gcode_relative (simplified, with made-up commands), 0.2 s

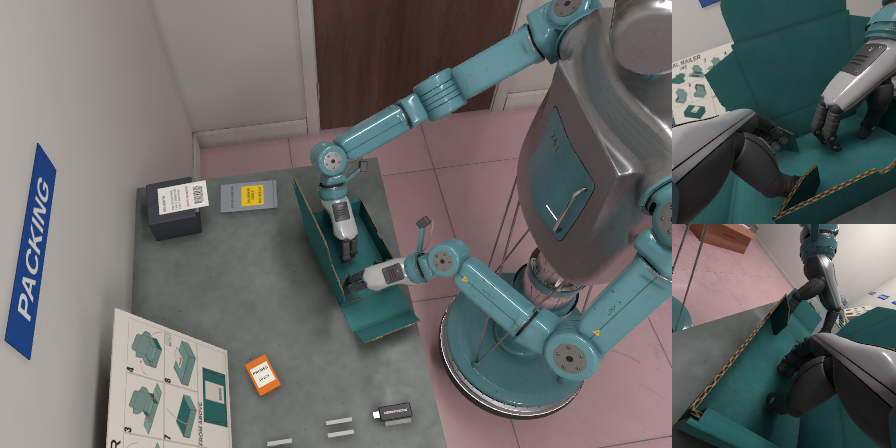R 540 -68 17, 7 2 -100, -13 99 1, 34, tips 15 24 124, 22 72 125, 4 75 125. L 506 37 39, 24 -39 -89, -95 -28 -14, 51, tips 14 -14 124, 21 -81 125, 4 -80 125. Base. Camera 647 649 1211, -7 -55 -84, -99 16 -2

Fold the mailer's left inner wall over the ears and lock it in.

T1 G91 G1 X0.0 Y0.0 Z0.0 A0.0 B0.0 C0.0 S39.7
T2 G91 G1 X3.2 Y-9.0 Z0.5 A3.0 B0.4 C-1.3 S69.6
T2 M100 (thumb) 0.1 9.6 -0.5
T2 M100 (index) 0.5 -8.7 -0.5
T2 M100 (middle) 0.0 -6.8 0.0
